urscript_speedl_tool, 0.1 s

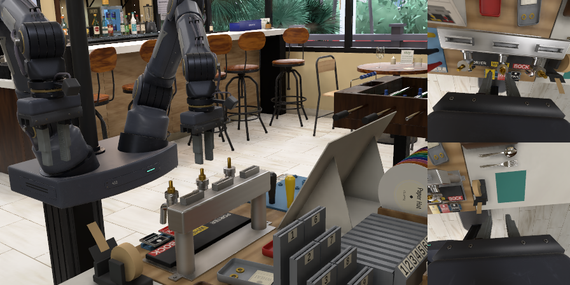R -319 268 965, 0 100 0, -64 0 -77, 30. L -40 359 1229, 0 100 0, -64 0 -77, 28. Base. Camera 579, -1 25 97, 100 4 0

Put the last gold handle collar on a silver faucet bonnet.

speedl(in_tool([0.000, 0.000, 0.000, 0.00, 0.00, 0.00]), a=5) # right
rq_move(186) # right
speedl(in_tool([0.026, -0.247, -0.044, 0.00, 0.00, 0.00]), a=5) # left
rq_move(190) # left
set_base([0.000, 0.000, 0.00])
